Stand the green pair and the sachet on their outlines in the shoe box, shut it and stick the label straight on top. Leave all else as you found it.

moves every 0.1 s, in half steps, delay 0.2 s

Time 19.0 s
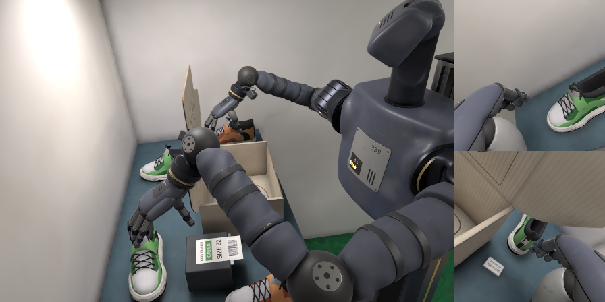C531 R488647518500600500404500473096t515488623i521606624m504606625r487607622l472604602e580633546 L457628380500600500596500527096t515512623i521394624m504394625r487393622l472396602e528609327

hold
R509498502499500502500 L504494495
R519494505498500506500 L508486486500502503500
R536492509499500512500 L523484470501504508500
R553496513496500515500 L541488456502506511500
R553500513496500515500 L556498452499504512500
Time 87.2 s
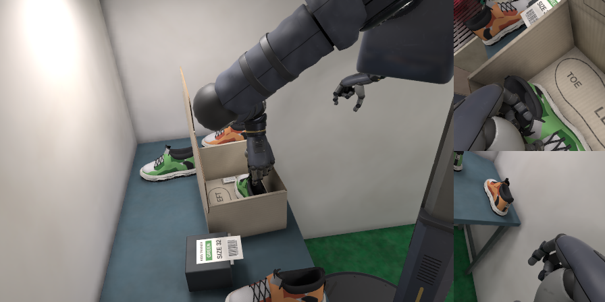C531 R599630523489599508423486562037t515511624i515583625m506544574r490540566l479539559e696550504 L509652456490596528481471594019t515476624i515429625m506456571r490459564l478460558e492567400

L500496500m500500502r500500501l501500501
L500494500
Lm500500501
L500498500l500501501
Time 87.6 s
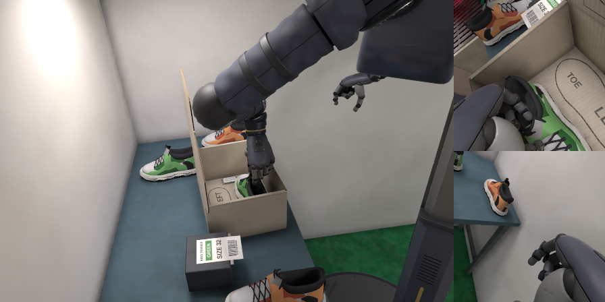C531 R599630523489599508423486562037t515511624i515583625m506544574r490540566l479539559e696550504 L509651456490596528481471594019t515476624i515429625m506456574r490460566l479460559e491567399

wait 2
R494496491 L500484497498498499500
R489494479 L500464493498494499500
R478500463 L506442479498488499500
R472508454 L512430464498480499500
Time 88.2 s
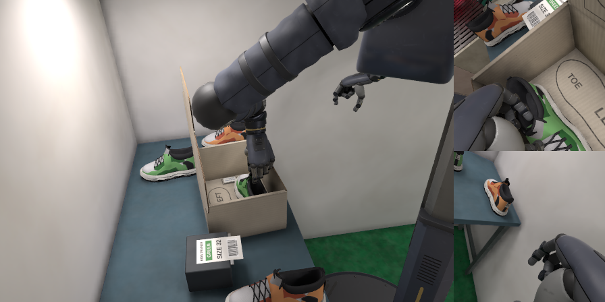C531 R598629522489599508423486562037t515511624i515583625m506544574r490540566l479539559e696551503 L509648455490596527480472594019t515476624i515429625m506456574r490460566l479461560e490565398

R476510459 L523440447497472498500
R486510472 L532460434496466495500
R495508486 L536484429495462494500
L539502429495462494500
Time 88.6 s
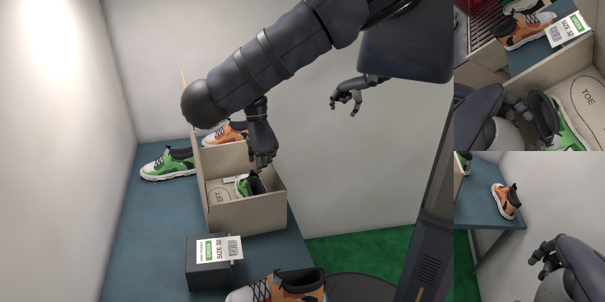C531 R593631513489599508423486562037t515511624i515583625m506544574r490540566l479539559e693560496 L513635446487596523464474589019t515476624i515429625m506456574r490460566l479461560e487562387

L540512435496462495500
L536514439496464495500
L532516444495464494500
L527514451496462492500
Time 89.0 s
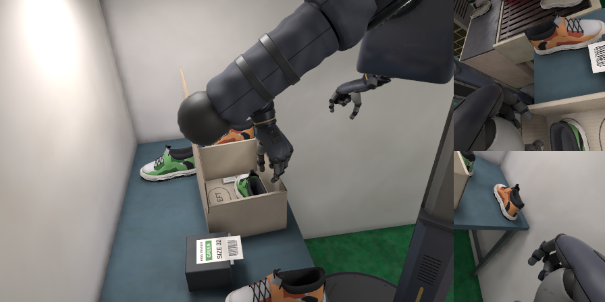C531 R592631512489599508423486562037t515511624i515583625m506544574r490540566l479539559e693560496 L521636430485598516438478576019t515476624i515429625m506456574r490460566l479461560e489563373

L522508461496462492500
L517500471498464493500
L512490484498464493500
L505480496496464495500
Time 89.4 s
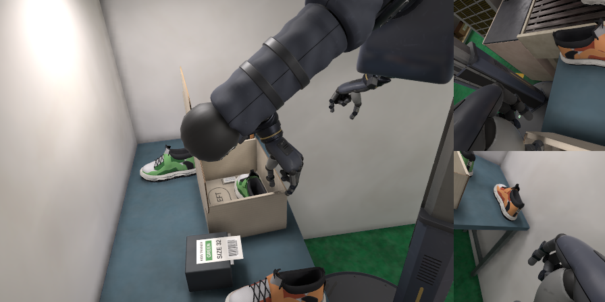C531 R593631512489599508423486562037t515511624i515583625m506544574r490540566l479539559e693560496 L527638420487599509418484555019t515476624i515429625m506456574r490460566l479461560e491562362

L496468512498464493500
L490458523498462493500
L483448535498462493500e486478499
L478438546499464494500
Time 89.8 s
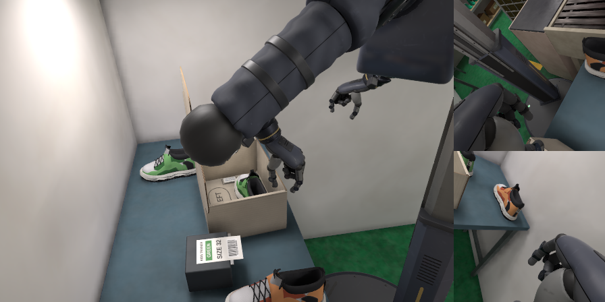C531 R593631512489599508423486562037t515511624i515583625m506544574r490540566l479539559e693560496 L528632420490599504405489530019t515476624i515429625m506456574r490460566l479461560e491559357

L473430555499464494500
L472424559499464494500
L470422563500464493500
L469422564502464494500
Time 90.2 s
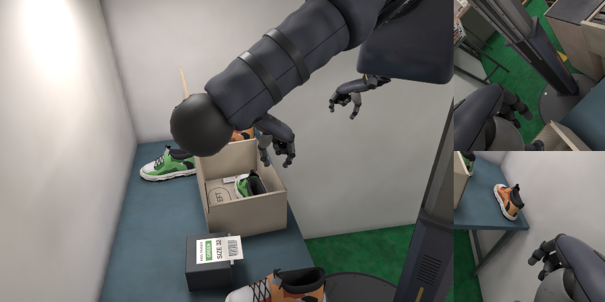C531 R593631512489599508423486562037t515511624i515583625m506544574r490540566l479539559e693560496 L523618431494600500400494502019t515476624i515429625m506456574r490460566l479461560e487555360

L468422561501462496500
L471424558501462496500
L476428552502464494500
L479434547502464494500
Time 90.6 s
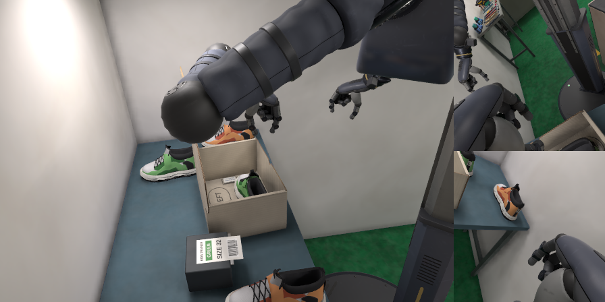C531 R593631512489599508423486562037t515511624i515583625m506544574r490540566l479539559e693560496 L516600445498600500404498473019t515476624i515429625m506456574r490460566l479461560e484551365

L481440541504462495500
L483444535504462495500
L487450530504464495500
L489454527505464496500e493478492
